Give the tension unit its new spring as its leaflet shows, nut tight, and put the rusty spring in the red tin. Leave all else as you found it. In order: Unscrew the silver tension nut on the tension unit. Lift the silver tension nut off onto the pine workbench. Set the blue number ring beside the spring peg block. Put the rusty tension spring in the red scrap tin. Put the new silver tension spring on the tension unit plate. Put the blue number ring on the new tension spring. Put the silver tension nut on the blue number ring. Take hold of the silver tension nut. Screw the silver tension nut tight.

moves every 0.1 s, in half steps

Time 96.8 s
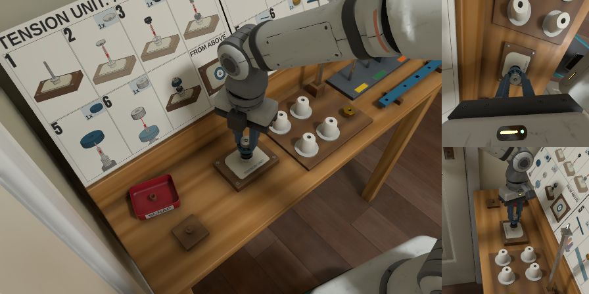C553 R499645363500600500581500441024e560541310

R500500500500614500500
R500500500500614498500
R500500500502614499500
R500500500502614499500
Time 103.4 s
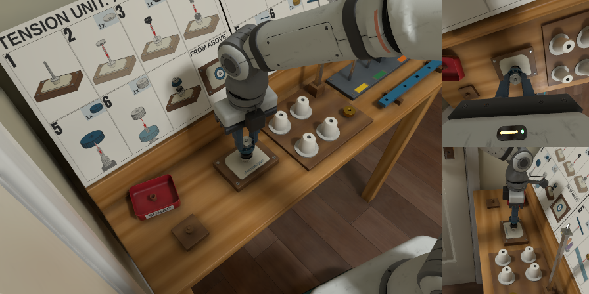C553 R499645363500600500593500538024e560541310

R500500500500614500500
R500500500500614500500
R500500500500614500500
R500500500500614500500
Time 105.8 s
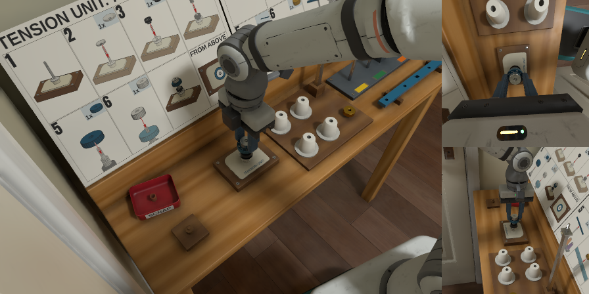C553 R499645363501600500569500428031e560541310

R500500500498394501500
R500500500500392502500
R502500500500392500500
R500498500500394500500
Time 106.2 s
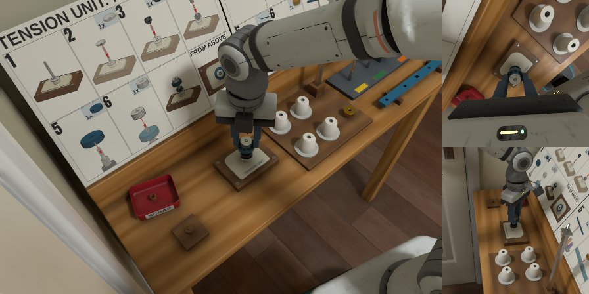C553 R499645363500600500600500496031e560541310

R500498500498394500500
R500500500498394500500
R500500500500394500500
R500500500500394502500
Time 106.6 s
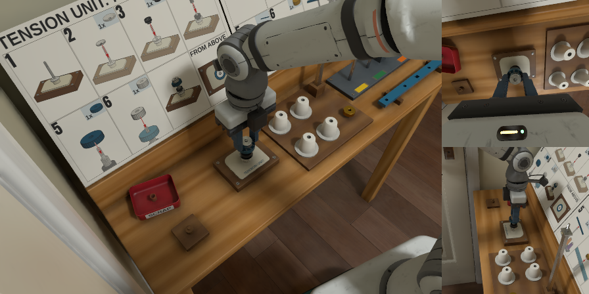C553 R499645363500600500575500566031e560541310

R500500500500394502500
R500500500500394500500
R500500500500394500500
R500498500500392500500
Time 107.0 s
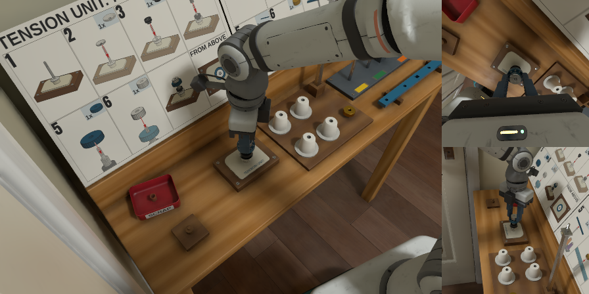C553 R499645363500600500508500600031e560541310

R500500500498394500500
R500500500500394500500
R500500500500394500500
R500498500500394500500
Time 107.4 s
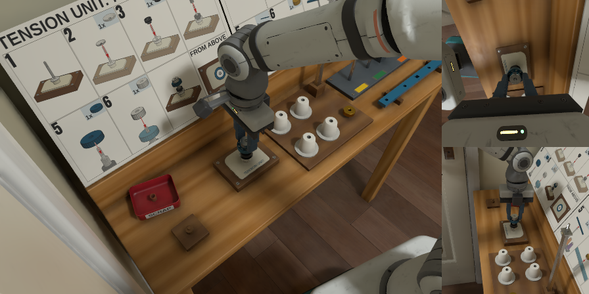C553 R499645363500600500436500577031e560541310

R500500500500400500500
R500500500500436500500
R500500500500474500500
hold
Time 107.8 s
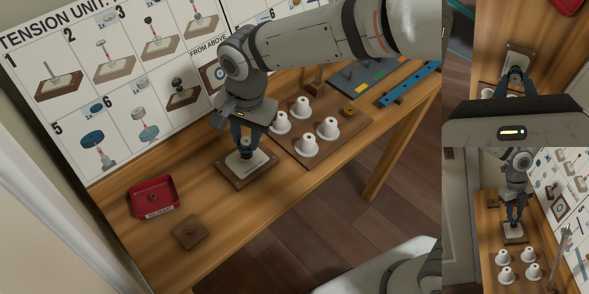C553 R499645363500600500412500547031e560541310

hold
hold
R502500500500512500485
R502500500500530500500
R500498500500562500500
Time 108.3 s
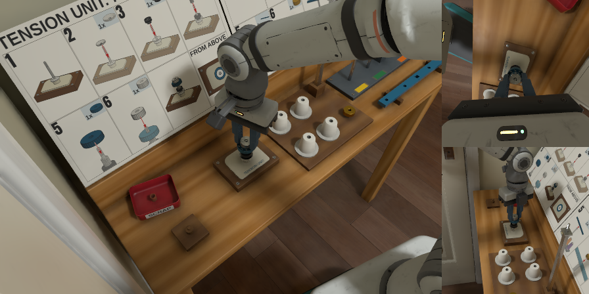C553 R499645363500600500417500556025e560541310

R500498500500590500500
R500498500500604500500
R498498500500606500500
R498498500500608500500
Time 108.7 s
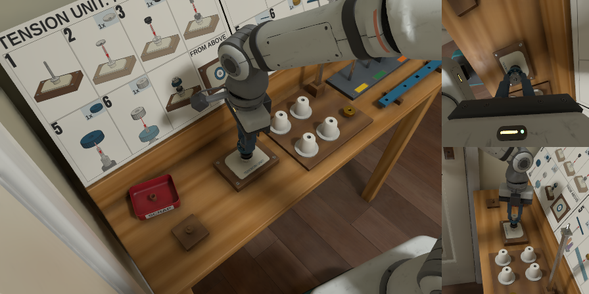C553 R499645363500600500472500596024e560541310

R498498500502608500500
R498498500502608499500
R498498500500608500500
R500498502500608500500
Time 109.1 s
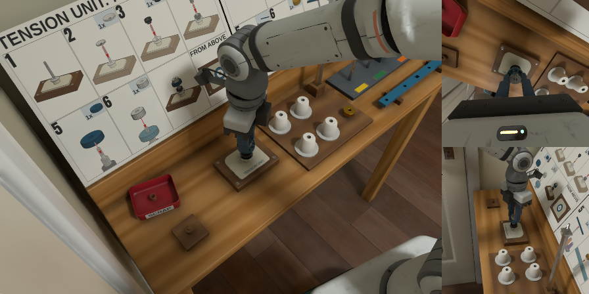C553 R499645363500600500547500588024e560541310

R500498502502608500500
R500498502502608500500
R500498502502602500500
R500498502500578498500
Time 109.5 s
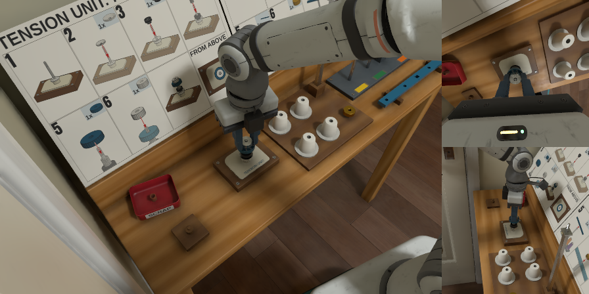C553 R499645363500600500595500531024e560541310

R500498502500554498500
R500498502502540500500
R500498502502536500500
R500498502502534500500
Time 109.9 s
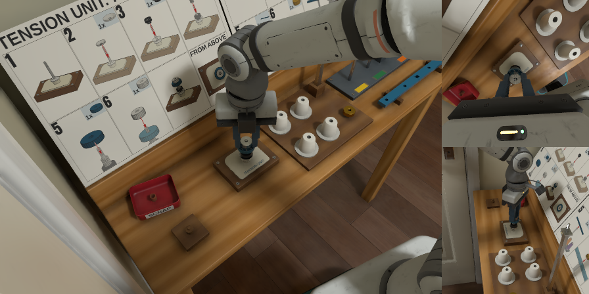C553 R499645363500600500600500498024e560541310

R500498502500536500500
R501498502500548500500
R501498502500560498500
R501498502502558499500
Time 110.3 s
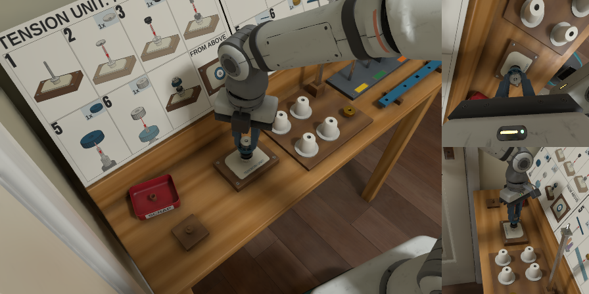C553 R499645363500600499593500464024e560541310

R501498502502552499500
R501498502500548500500
R501498502500544500500
R501498502500532500500
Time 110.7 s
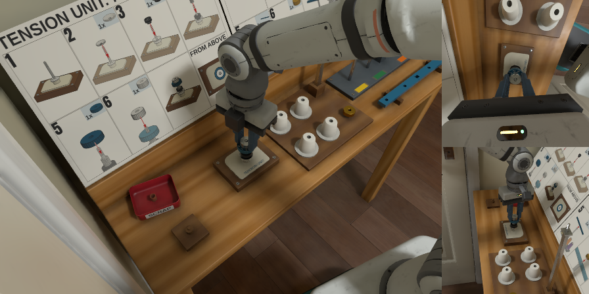C553 R499645363500600500576500435024e560541310

R500500500500484500500
hold
hold
hold
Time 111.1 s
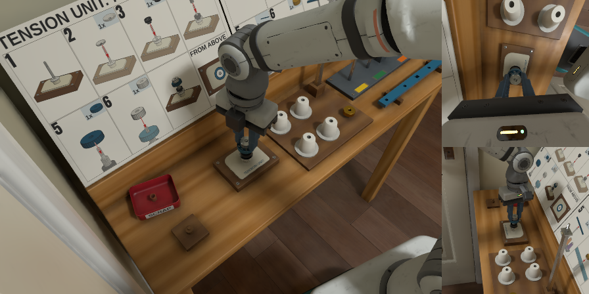C553 R499645363500600500580500440024e560541310

hold
R499500498500530500500
R499500498500560500500
R500500500500572500500
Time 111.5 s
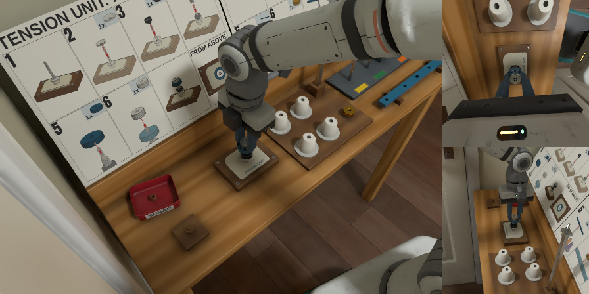C553 R499645363500600500561500421024e560541310

R502500500500566500490
R502500500500552500500
R500500500500540498500
R500500500500524498500
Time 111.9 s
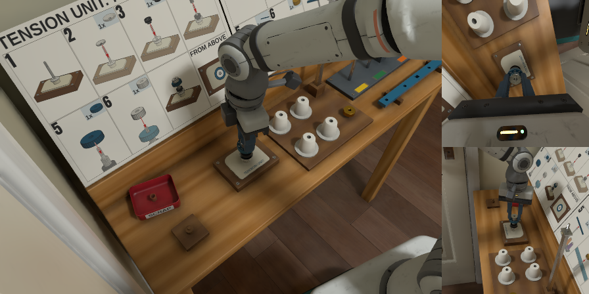C553 R499646363500600500531500405024e560541310

hold
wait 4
R500500500500500500527
hold
hold
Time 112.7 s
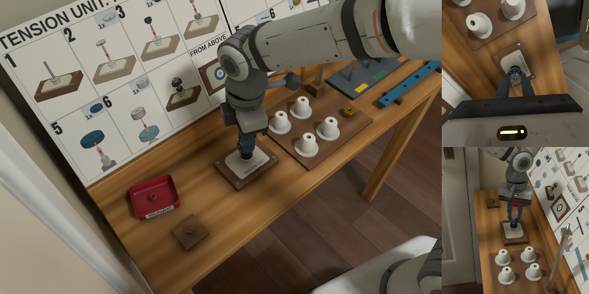C553 R499646363500600500530500405027e560541310

hold
hold
hold
hold
hold
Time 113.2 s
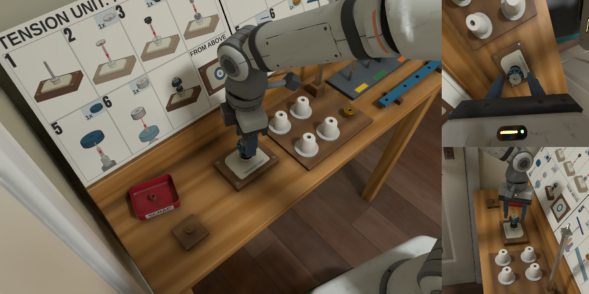C553 R499646363500600500530500404050e560541310

R500492500
R500478500
R503456497
R508434492501500502500
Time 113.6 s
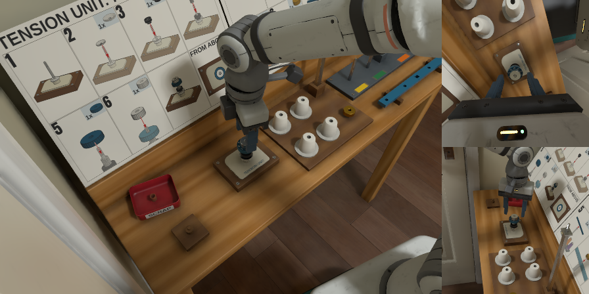C553 R499639362500600500530500404050e561541308

R516430487507494506500
R520442485514486512500
R524454479518480517500
R529460474522478520500
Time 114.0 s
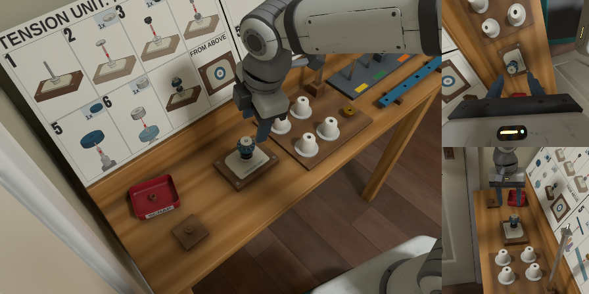C553 R504628359490599510539513409050e573538298

R532462471522478518500
R530466472521480516500
R524472479517484515500
R516480485512488511500
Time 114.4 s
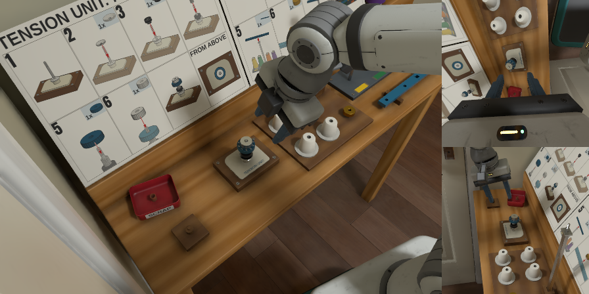C553 R510621354476595521548531418050e589538284

R510488492507494506500
R503494497
hold
hold
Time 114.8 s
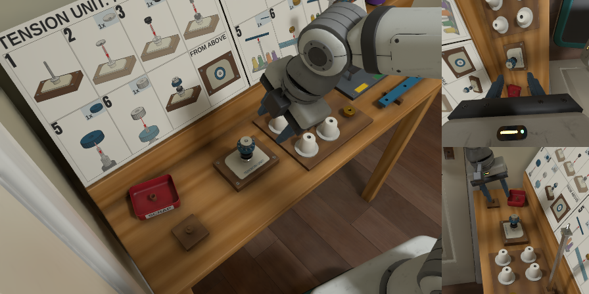C553 R510620353474594523549533419050e592539281

hold
hold
hold
hold
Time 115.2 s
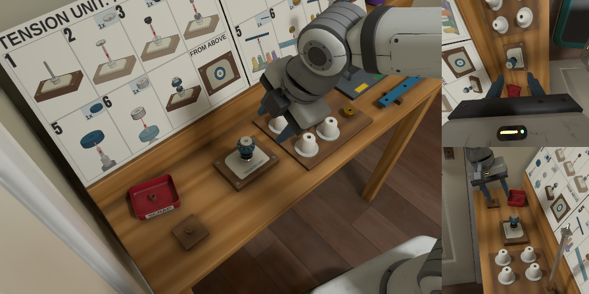C553 R510620353474594523549533419050e592539281

hold
hold
hold
hold
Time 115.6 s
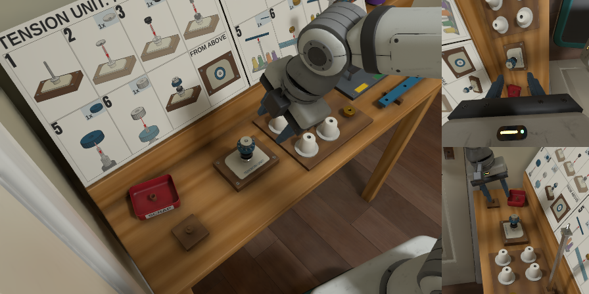C553 R510620353474594523549533419050e592539281

done
